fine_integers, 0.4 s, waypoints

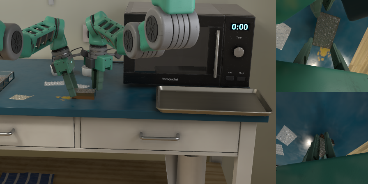R 491 3 921, 4 4 -100, -71 -70 -5, 15. L 466 82 914, 0 -29 -96, -100 0 0, 53. Camera -1122 -181 1425, 95 2 -30, 3 -100 2
49052,273,92079,-28548,11864,-320,1531,46638,8165,91410,20631,-20628,3110,5298

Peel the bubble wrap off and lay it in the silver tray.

49652,615,91789,-28863,11983,-169,729,46571,8142,91315,20627,-20644,3057,4928
